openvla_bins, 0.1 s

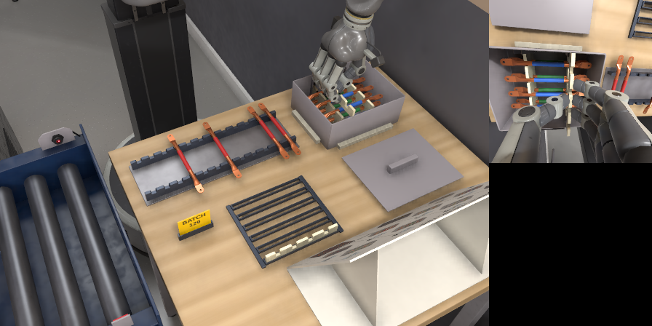R 216 -182 1171, -12 66 74, -88 27 -38, 0, tips 0 -13 175, 30 11 178, 0 11 178, -30 11 178. Base. Camera 1714, -1 -66 -75

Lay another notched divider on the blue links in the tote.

128 129 129 125 129 127 0 128 128 128 128 128 128 128 128 128 128 128 128 128 128 128
